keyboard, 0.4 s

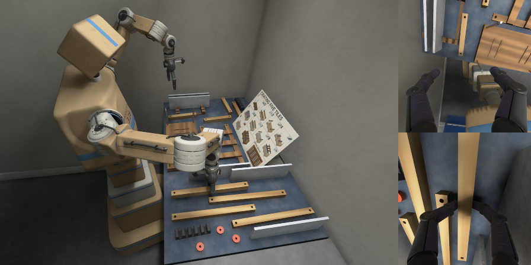R 70 787 459, 2 99 -14, -15 14 98, 19, tips 0 -17 145, 0 19 146. L -156 529 1020, 0 100 0, 39 0 -92, 100, tips 0 59 146, 0 -58 147. Base. Camera 821, 1 68 74, 100 -2 0

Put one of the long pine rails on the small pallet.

R> r65 x15
